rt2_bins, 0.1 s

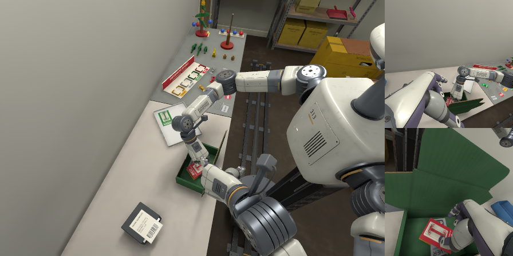R 471 -64 119, -11 -8 -99, -56 83 0, 32, tips 15 14 124, 15 79 125, 7 43 74, -10 40 65, -21 38 59. L 443 109 430, -30 -66 -69, -94 32 10, 72, tips 15 12 123, 15 -106 124, 6 -43 74, -10 -40 66, -22 -39 60. Base. Camera 538 325 909, -2 -59 -81, -100 1 2

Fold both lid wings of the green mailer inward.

0 128 128 128 128 128 128 168 128 128 128 128 128 128 128 128 128 128 128 128 128 128 128 128 128 128 128 128 128 65 128 128 128 128 128 128 128 128 128 128 128 128 128 128 128 128 128 128
